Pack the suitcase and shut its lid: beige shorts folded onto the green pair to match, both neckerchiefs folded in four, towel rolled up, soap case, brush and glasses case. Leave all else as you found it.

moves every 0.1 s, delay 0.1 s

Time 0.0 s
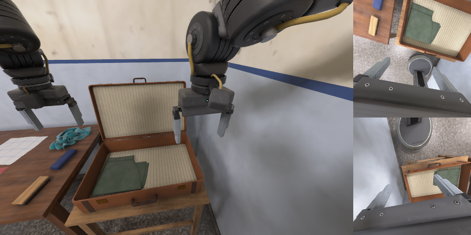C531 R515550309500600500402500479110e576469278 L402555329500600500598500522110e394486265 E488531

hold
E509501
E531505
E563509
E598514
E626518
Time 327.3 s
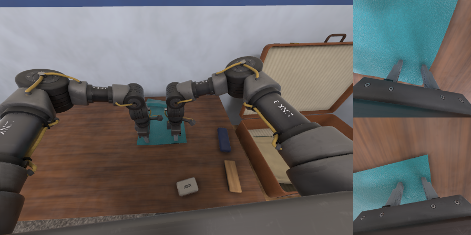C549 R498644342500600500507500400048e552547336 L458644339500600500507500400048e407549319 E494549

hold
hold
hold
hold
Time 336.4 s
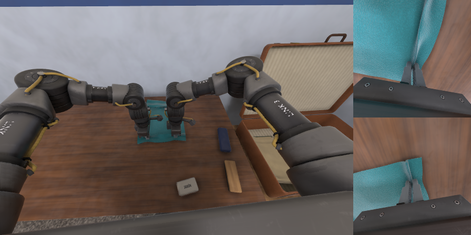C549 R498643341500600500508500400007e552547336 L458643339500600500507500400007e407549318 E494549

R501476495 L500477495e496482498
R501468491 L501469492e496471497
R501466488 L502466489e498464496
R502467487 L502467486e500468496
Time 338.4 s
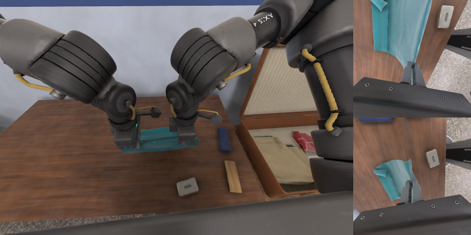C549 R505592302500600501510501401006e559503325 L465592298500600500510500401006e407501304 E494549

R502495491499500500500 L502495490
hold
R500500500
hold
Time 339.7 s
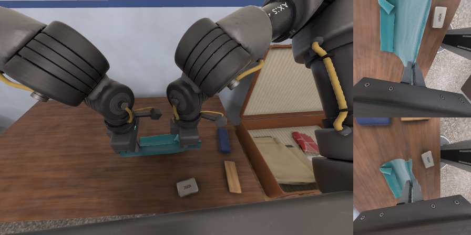C549 R506589299500600500510500401006e560500323 L466589294500600500510500400006e408497302 E494549

R500473499e501475498 L500474500e500475498
R500472499e502474498 L500472500500499500500e499475497
R500475500e501476499 L500474500e500476499
R500477500e501477500 L500476500e500477500
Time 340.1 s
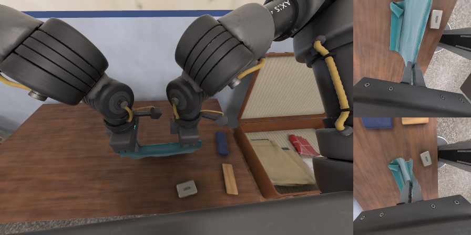C549 R506588298500600500510500401006e560499322 L466588294500600500510500401006e408496302 E494549

R500476501e501477500 L500477500e501477500
R500477501e500477500 L500478500e501477500
R500478500e500478500 L500479499e501478501
R500477499e500477500 L500477500e500477500
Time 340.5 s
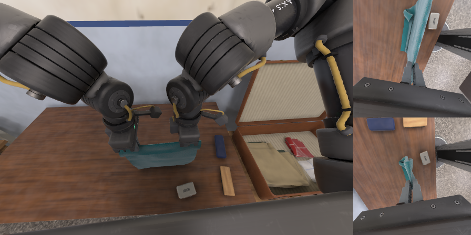C549 R506588299500600500510500401006e560499322 L466588294500600500511500401006e408496302 E494549

R500476499e500477500 L500476500e500477500
R500476500e500476500 L500476500e500476500
R500477500e500476500 L500477500e501477500
R500478500e500477500 L500477500e501477500
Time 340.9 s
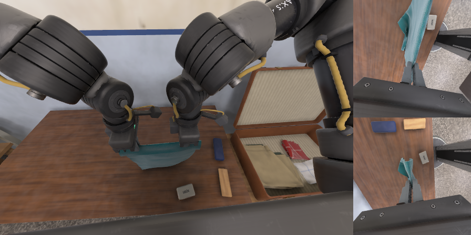C549 R506588299500600500510500401006e560499322 L466588294500600500511500401006e408496302 E494549

R500478500e500478500 L500478500e501478500
R500478500e500479500 L500478500e501478501
R500478500e500478500 L500478500e501478501
R500477500e500477500 L500477499e500477500
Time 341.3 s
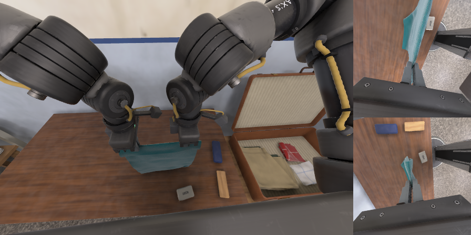C549 R506588299500600500510500401006e560499322 L466588294500600500511500401006e408496302 E494549

R500478500e500478500 L500478499e500478500
R500477499e500478500 L500477500e500478500
R500480499e500479501 L500480500e501479501
R500484500e498481502 L500484500e502482503
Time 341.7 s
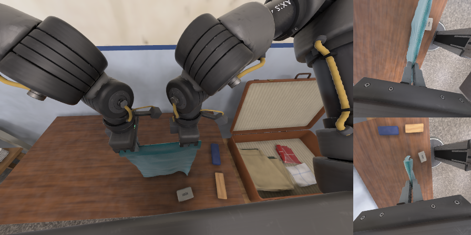C549 R506588299500600500510500401006e560500322 L466588294500600500511500401006e408497302 E494549

R500490500e498488502 L500490500e502488503
R500495500 L500495500e501494502
hold
hold
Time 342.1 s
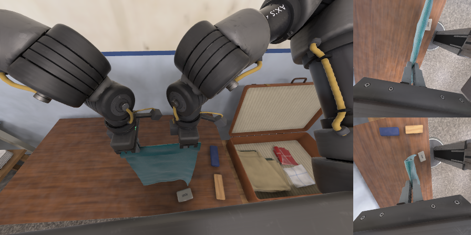C549 R506590299500600500510500401006e559501323 L466590294500600500511500401006e409498303 E494549

hold
hold
hold
hold
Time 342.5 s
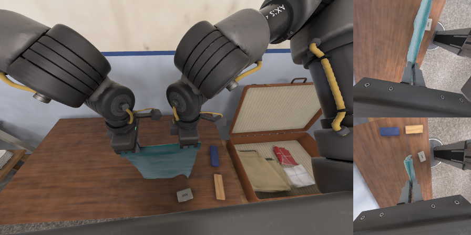C549 R506590299500600500510500401006e559501323 L466590294500600500511500401006e409498303 E494549

hold
hold
hold
hold
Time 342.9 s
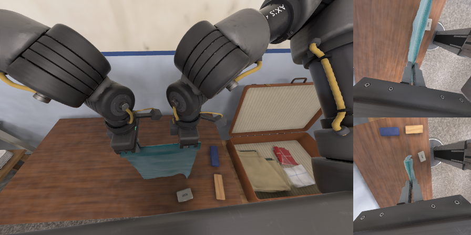C549 R506590299500600500510500401006e559501323 L466590294500600500511500401006e409498303 E494549

hold
R500505506 L499505506
R499511514 L498511514
R498519524 L497519524501501500500
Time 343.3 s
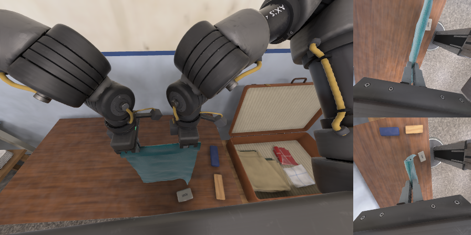C549 R506590299500600500510500401006e559501323 L466590295500600500511500401006e408498303 E494549

R498524530501500501500 L497524530
R497528532502500501500e500519509 L497527533502500501500
R497528532504500500500e496510505 L497528532504500501500
R497528531505500500500e494510504 L497529531505500500500
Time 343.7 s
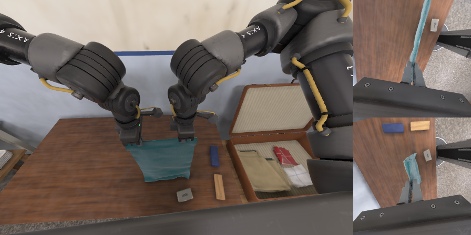C549 R505600310500600501510501401006e560509327 L465599306500600501510501401006e408507308 E494549

R497528530505500501500e495516506 L497529530505500500500
R497529530505500501500 L497529531505500500500
R497530532506500501500 L497530532506500501500
R497531533506500501500 L498531532506500501500
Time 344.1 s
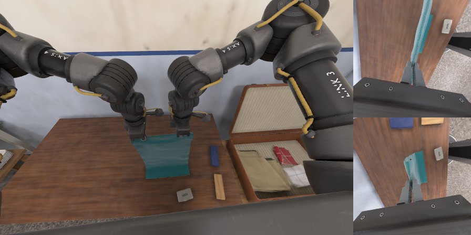C549 R504611323499600507510507401006e558515330 L463611319499600507510507401006e408518313 E494549

R497530532507500501500 L498530531507500501500
R497530531507500501500 L498530531507500500500e504522507
R497530530507500501500e497530507 L497530530507500500500
R496530530507500501500e497529506 L497530530507500500500
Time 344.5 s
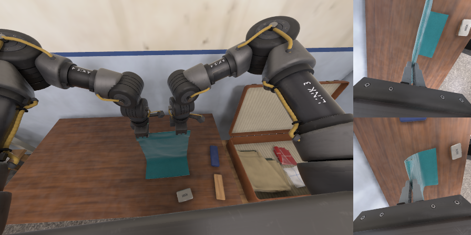C549 R502624335498599515510515402006e556526333 L462624331498599515510515402006e410528316 E494549

R496531530507500501500 L497531531507500501500
R497530531508500501500 L498530531508500501500
R497531530508500501500 L498531530508500500500
R497531530508500501495 L498531530509500500500
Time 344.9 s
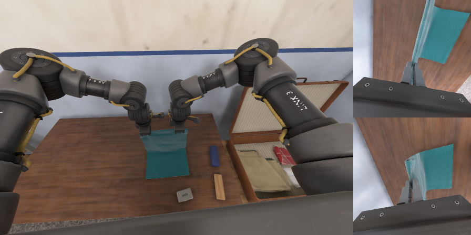C549 R501636348497597524510524403006e555537335 L461636344497597524510524403006e412538318 E494549

R496530529509500501500 L498530530509500500500
R496530529509500501500 L498530530509500501500
R496531530509500501500e492525499 L498531530509500501500e509526502
R497532530509500501500e491526498 L498531530509500500500e510524501
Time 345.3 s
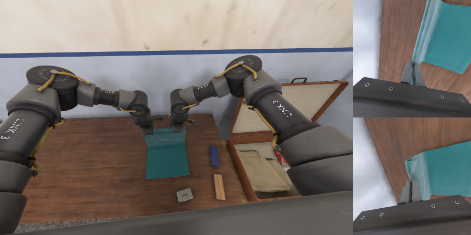C549 R500649360497594534510534407004e552548335 L459649356496594534509534407006e413549320 E494549

R497531530509500502500e494530497 L498531530509500500500e507527500
R496531529509500502500e498536496 L498531529509500500500e507530499
R496530529510500502500e500539495 L499531529509500500500e506533497
R497530529510500501500e496538493 L498531529510500500500e506536495
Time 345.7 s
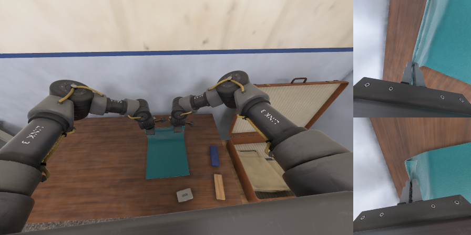C549 R499662372495590544509544411004e549560334 L458662368495589545509545411006e417560320 E494549

R497529529510500501500e495536491 L498530528510500501495e507535494
R497524524508500501500e496532491 L499524523508500501500e505531493
R497519517506500501500 L500518517506500500500e502526493
R498508509504500501500 L500508509
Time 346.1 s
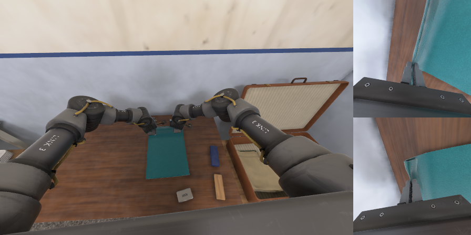C549 R497674383495584554509554417004e547575331 L457674379494584555508555417005e420574317 E494549

R499502502
R500499500 L501499501
L501499500501500500500
hold
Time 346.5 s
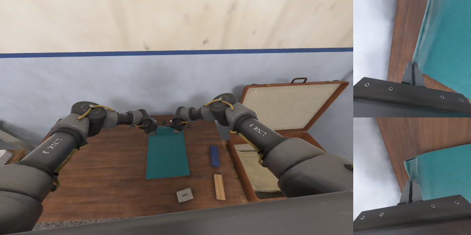C549 R497677385494582557509557418004e547578330 L457676381494582557508557418004e420577317 E494549

hold
hold
R500499500501500500500
R500501500502500500500 L500501500502500500500
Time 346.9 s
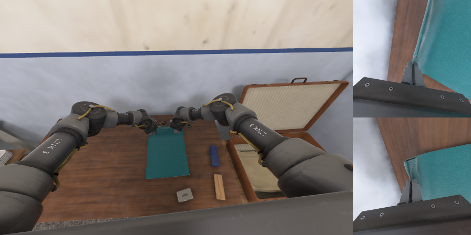C549 R497677385494582557509557418004e547578330 L457676381494582557508557418004e420577317 E494549

R500504501503500500500 L500504501503500500500
R499508502504500501500 L500508502504500500500
R499510504506500501500 L500510504506500501500
R500513504508500501500e502518493 L500513504508500501500
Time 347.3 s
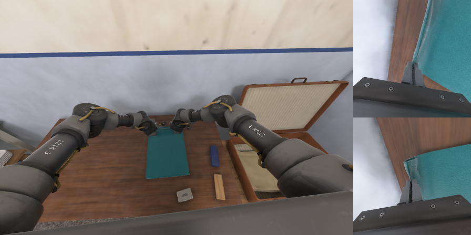C549 R497679386493580560508560421004e546580329 L457678382494580560508560421004e420579316 E494549

R500513504508500501500e503520492 L500514504508500501500
R501514503508500501500e502521492 L500513503508500500500e500520492
R499513503508500501500e501520491 L500513503508500501500e497522490
R499514502507500500500e500521490 L499514502507500501500e499523489
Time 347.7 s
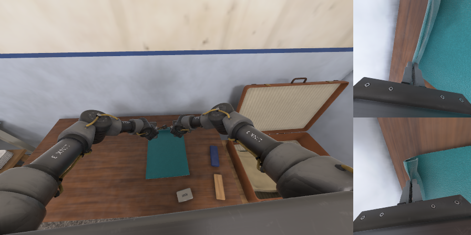C549 R497684388493573568508568427004e546587326 L457684384493573568508568427004e422585314 E494549

R500513501507500500500 L499513502507500500500e502519491
R500512499506500501500 L500512499507500500500e503516492
R501512495506500501500e502516491 L501512495506501501500e501516492
R500510492505500501500e504515492 L501510492505500501500e499515491
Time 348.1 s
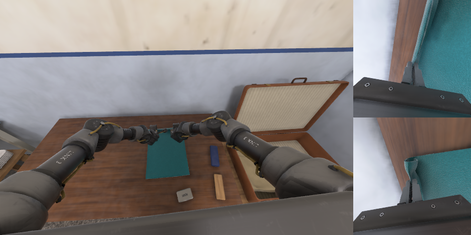C549 R497690388492567574507574433004e546594323 L457689384492567574507575434004e422593310 E494549

R502510489 L501509490e497513492
R501507490502500500500 L501508489502500500500e497509494
R501506491 L500506491
R500503494 L500504494
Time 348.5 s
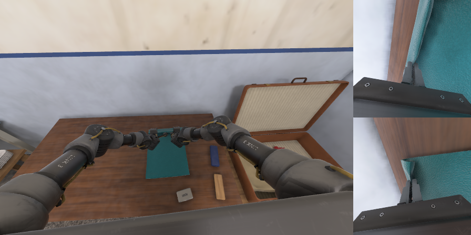C549 R497693384492564576507577436004e547599320 L457693380492564576506577436004e422598307 E494549

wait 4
L500499500
hold
L501499500
hold
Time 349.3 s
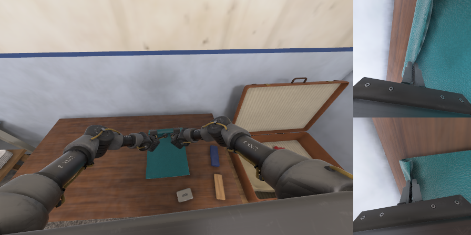C549 R497694383492564576507577436004e547599320 L457693379492564576506577436004e421599307 E494549

hold
hold
R500500498495500500510 L500500499495500499510
R500501497491500499513 L500501497491500499513
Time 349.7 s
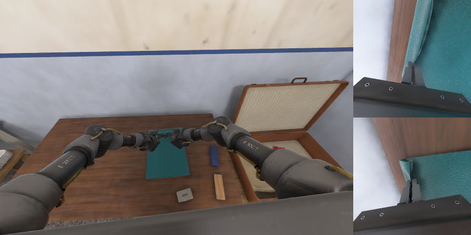C549 R497694383492564576507577436004e547599320 L457693379492564576506577436004e421599307 E494549

R501501498489500499500 L500501497488500499500
R500502497488500499504 L501502496488500499510
R501500497488500499500 L500500497488500499500
R500500496488500499503 L500500496488500499504
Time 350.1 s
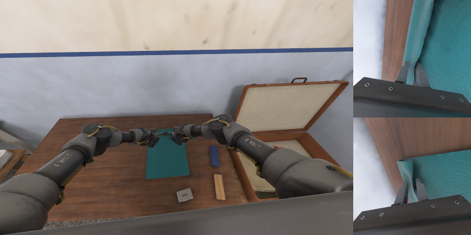C549 R497694382493575566508567426021e548597321 L457694378493575566508567426020e420597308 E494549

R500500496488500499500 L500499497488500499500
R499499496488500499505 L501499497488500499505
R500499496488500499500 L501499497488500499500
R501499497488500499505 L501499496488500499505
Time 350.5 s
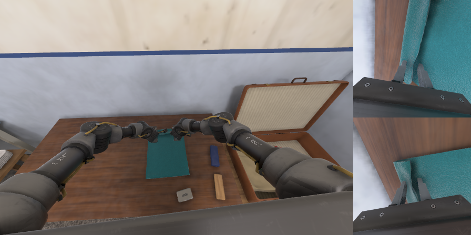C549 R497694380494585553509553416029e547595322 L457694376494585553508553416029e421595309 E494549

R501500497488500498500 L500500496488500499500
R500499496488500498500 L500499496488500499500
R500497496491500499500 L500497497491500499500
R500494498494500500507 L500494498494500499506
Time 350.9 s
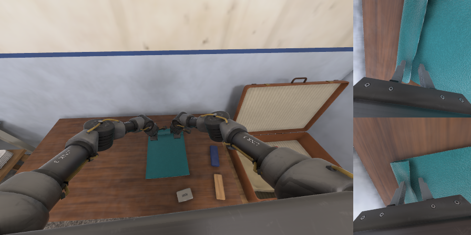C549 R498694379496592538510538408034e541593322 L458694375496592538509539408034e426593311 E494549

R501491499495500499500 L501491498495500500500
R500487499494500499503 L501487499494500500503
R500484499495500499500 L500484500495500500500
R500483500496500500500 L499483501496500500500
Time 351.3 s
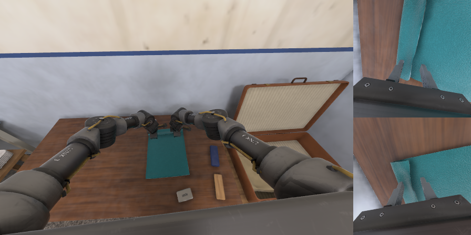C549 R498691378497595530510530405044e539591323 L458690374497595530509531405043e428590312 E494549

R500485501 L500485501497500500500
R500488502498500500500 L500489501
L500494501
R500497501 L499497500
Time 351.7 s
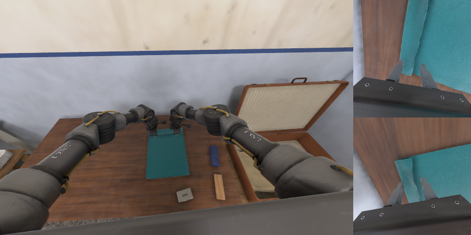C549 R498685378497596526510526404044e540587325 L458684375497596526509527404043e427586314 E494549

hold
hold
hold
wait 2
Re502499503 L500499500e500498502
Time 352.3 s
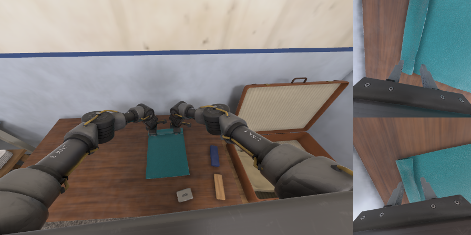C549 R498684379497597526510526404044e539586325 L458684375497596526510527404043e427586314 E494549

Re504500504 Le498499503
R500499500e506502505 Le496502503
Re507503505 Le494504502
Re507504506 Le494505503
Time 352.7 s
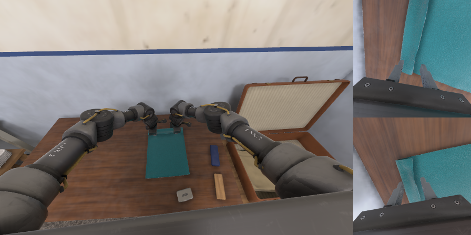C549 R498682379497597526510526404044e541584326 L458681375497596526509526404043e426584315 E494549

Re507505506 Le493505503
Re508506506 Le493506503
R500499500e508506506 Le493507503
Re508507506 Le493508503
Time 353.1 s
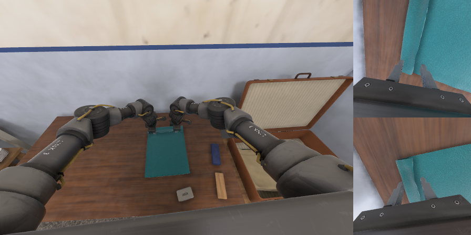C549 R498676379497597526510526404044e544580329 L458675375497596526510527404043e423580316 E494549

Re507508506 Le493508503
Re507508506 L500499500e493508503
Re506508505 Le494509503
Re506508505 Le494508503
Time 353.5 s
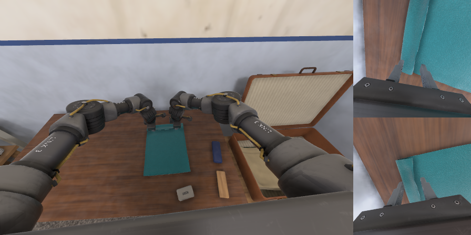C549 R498667379497597526510526404044e547575331 L458667375497596526510527404043e420574318 E494549

Re505509504 Le495509502
Re505508504 Le495508502
Re504508504 Le496509502
Re504509503 Le496509502
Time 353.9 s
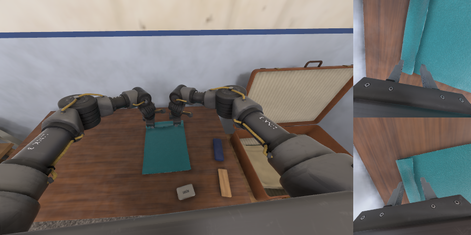C549 R498658379497597526510526404044e549569333 L458658375497596527509527404043e418569318 E494549

Re503509503 Le497508502
Re503508503 L500500500e497508502
Re503509503 Le497509502
Re503509502 Le497510501
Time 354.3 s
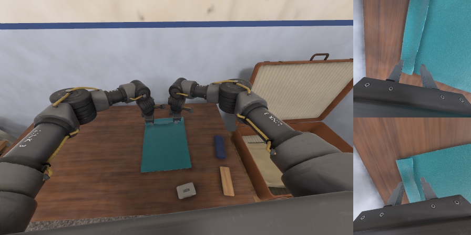C549 R498649379497597526510526404044e551563334 L458648375497596527509527404043e416563319 E494549

Re502508502 Le497508501
R500501499e502507502 Le498508501
Re502508501
Re501506501 L500501500e499506500
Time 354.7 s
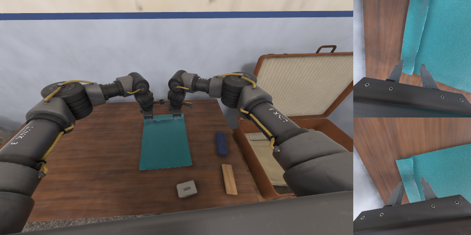C549 R498640379497597526510526404044e552558335 L458639375497596526509527404043e415558320 E494549

Le499503500
hold
Re500503500 Le500503500
Re500503500 Le500504500
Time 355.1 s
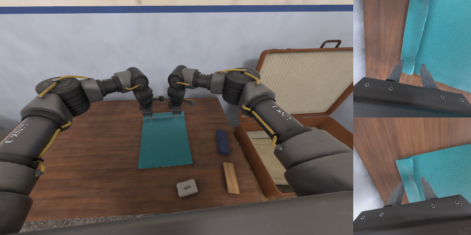C549 R498635379497597526510526404044e552555335 L458635375497596526510527404043e414555320 E494549

hold
hold
hold
hold
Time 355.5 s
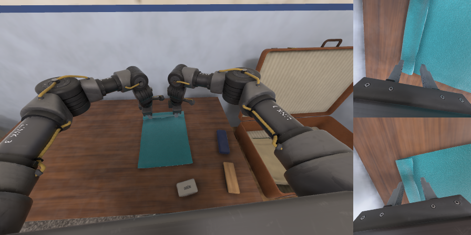C549 R498634379497597526510526404044e552555335 L458634375497596526510527404043e414555320 E494549

R500501499 L500500498
R500501497 L501500496 B503500500
R500500494 L501500494 B506500500
R500500495 L501501495 B506500500
R501501497
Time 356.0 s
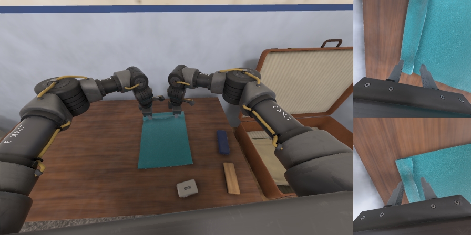C549 R498634378497597526510526404044e553555336 L458634374497596527509527404043e414555320 E494549

L500500498 B501500500
R501499497 L500499497 B502500500
R500499496 L500499496
R500501497 L500501497 B503500500
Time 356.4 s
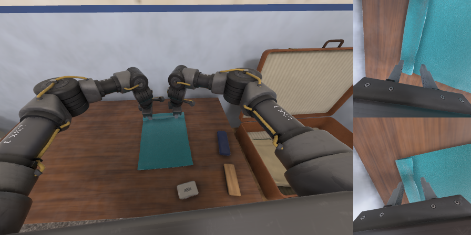C549 R498634377497597526510526404044e554555336 L458634373497596526509527404043e413555320 E494549

R501501496 L500501497 B504500500
R501500495 L500500495 B505500500
R501500494 L501500494 B506500500
R500500493 L501499493 B507500500
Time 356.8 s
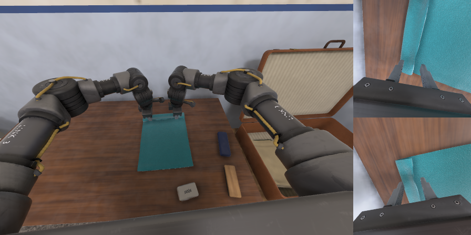C549 R498635375497597526510526404044e555555335 L458634371497596526509527404043e412555319 E494549

R500500492 L501500492 B508500500
R500500492 L501500492 B508500500
R501500491 L501500491 B509500500
R501500490 L501500490 B509500500
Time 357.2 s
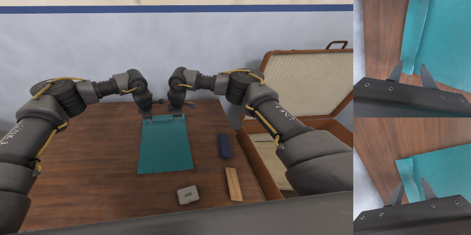C549 R498635372497597526510526404044e556556336 L458634368497596526509527404043e411556319 E494549

R501500489 L501500489 B510500500
R501500489 L501500489 B510500500
R501500489 L501500489 B511500500
R501500489 L501500489 B511500500
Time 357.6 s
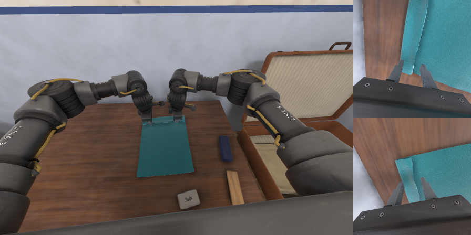C549 R499635368497597526510526404044e557556336 L459634364497596527509527404043e409556318 E494549

R501500489 L501500489 B511500500
R502500488 L501500488 B511500500
R501500488 L502500488 B511500500
R501500488 L501500488 B511500500
